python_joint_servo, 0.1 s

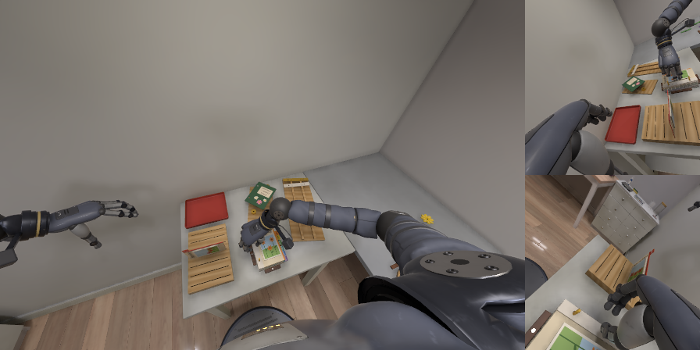R joints 31 40 -65 105 67 -54 -43, 379 -72 93, 4 -2 -100, -3 100 -2, 17, tips 15 32 124, 24 63 125, 6 63 125, -10 40 66, -21 39 60. L joints 43 75 -54 97 122 -53 -56, 485 314 281, 0 -24 -97, -51 84 -21, 96, tips 15 12 123, 21 -106 124, 4 -106 125, -13 -107 122, -28 -104 102. Torso joints 910. Base. Camera 126 -25 771, 64 -21 -74, -31 -95 0
right.servo_j([0.534, 0.700, -1.135, 1.832, 1.164, -0.943, -0.755])
right.gripper.move(0.017)
right.move_thumb(0.015, 0.032, 0.124)
right.move_index(0.024, 0.063, 0.125)
right.move_middle(0.006, 0.063, 0.125)
right.move_ring(-0.010, 0.040, 0.066)
right.move_little(-0.021, 0.039, 0.060)
left.servo_j([0.755, 1.305, -0.942, 1.691, 2.135, -0.922, -0.985])
left.gripper.move(0.096)
left.move_thumb(0.015, 0.012, 0.123)
left.move_index(0.021, -0.106, 0.124)
left.move_middle(0.004, -0.106, 0.125)
left.move_ring(-0.013, -0.107, 0.122)
left.move_little(-0.028, -0.104, 0.102)
torso.move(0.910)
base.move(0.000, 0.000, 0.000)

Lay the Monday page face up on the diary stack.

right.servo_j([0.507, 0.672, -1.091, 1.924, 0.971, -0.960, -0.429])
right.gripper.move(0.012)
right.move_thumb(0.015, 0.034, 0.124)
right.move_index(0.024, 0.061, 0.125)
right.move_middle(0.006, 0.060, 0.125)
right.move_ring(-0.010, 0.040, 0.065)
right.move_little(-0.021, 0.039, 0.059)
left.servo_j([0.755, 1.305, -0.941, 1.690, 2.136, -0.923, -0.986])
